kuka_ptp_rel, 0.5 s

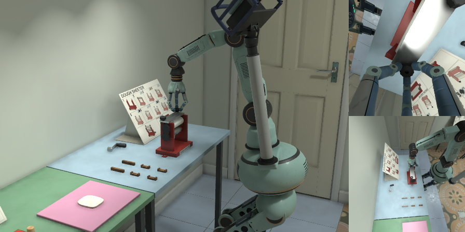R joints 8 1 109 2 60 0, 385 -52 200, -1 1 -100, 99 -16 -1, 25, tips 0 -20 146, 18 9 146, -18 11 145. Torso joints 191. Base. Camera -283 1997 835, 30 -91 -30, -95 -31 -1

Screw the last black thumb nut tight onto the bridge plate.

PTP_REL {A1 -0.03, A2 -0.02, A3 0.13, A4 0.07, A5 -0.32, A6 60.52}
GRIP(10.0)
